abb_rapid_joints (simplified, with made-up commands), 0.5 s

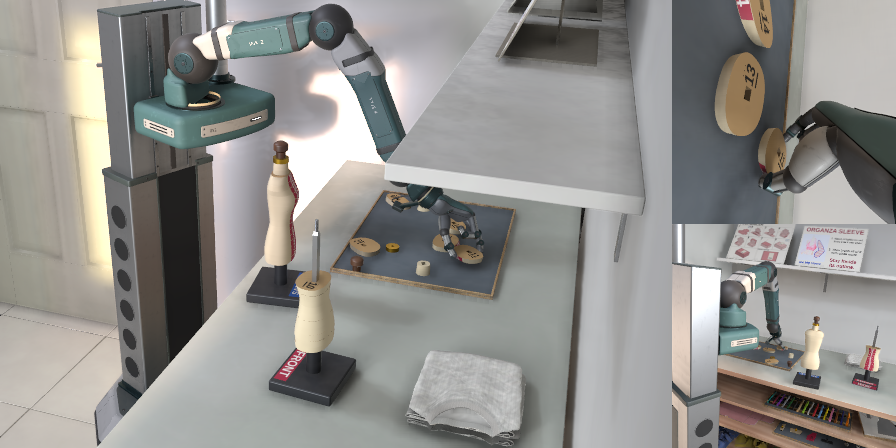R joints -26 67 89 -29 -53, 669 283 34, 59 -25 -77, 40 92 2, 37, tips 16 10 125, 15 81 126, 6 44 68. Torso joints 730. Base. Camera 1542 -1178 861, -60 68 -42, 74 67 3
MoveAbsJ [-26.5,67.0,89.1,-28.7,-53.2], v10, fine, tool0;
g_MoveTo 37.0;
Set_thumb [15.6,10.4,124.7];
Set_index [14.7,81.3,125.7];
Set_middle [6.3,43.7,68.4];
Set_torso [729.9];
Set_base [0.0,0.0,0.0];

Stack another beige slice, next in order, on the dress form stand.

MoveAbsJ [-26.5,65.1,90.2,-27.7,-52.9], v30, fine, tool0;
g_MoveTo 22.5;
Set_thumb [15.0,14.2,124.6];
Set_index [15.3,78.2,125.7];
Set_middle [6.3,43.7,68.7];
